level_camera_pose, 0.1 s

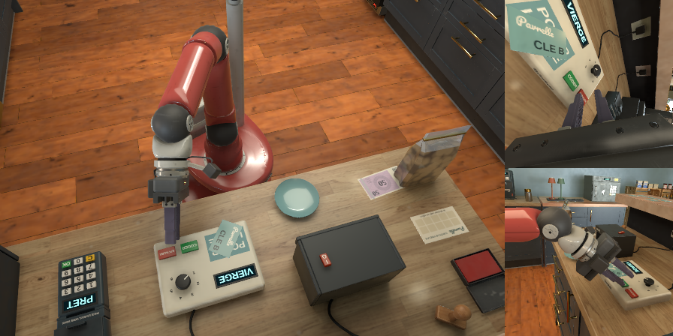R -153 661 273, -1 59 -80, -1 -80 -59, 22. Camera 734, 1 83 55, 100 -1 0
R462665318499559420499420441022

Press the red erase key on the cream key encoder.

R458666312497562421498421439022
